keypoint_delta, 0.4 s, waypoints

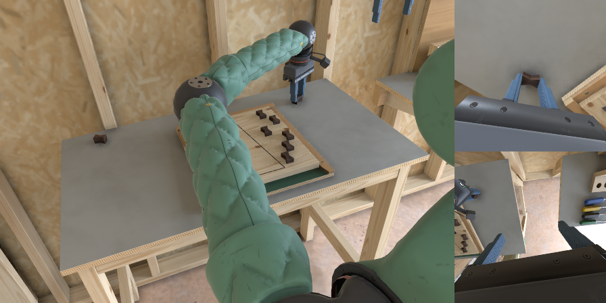R 464 362 1103, 0 100 0, 90 0 44, 110. L 199 616 1100, 0 100 0, -68 0 -74, 33. Camera 641, -4 61 79, 100 6 0

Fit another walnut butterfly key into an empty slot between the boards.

R500500500 L487463492522501524477501477
